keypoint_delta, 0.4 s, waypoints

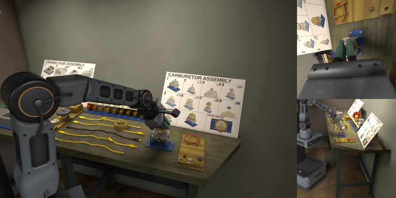R 77 386 682, 55 75 36, -16 52 -84, 8. Base. Camera 514, 1 37 93, 100 -2 0

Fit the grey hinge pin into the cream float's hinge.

R554489522471499543490523467 B500500500
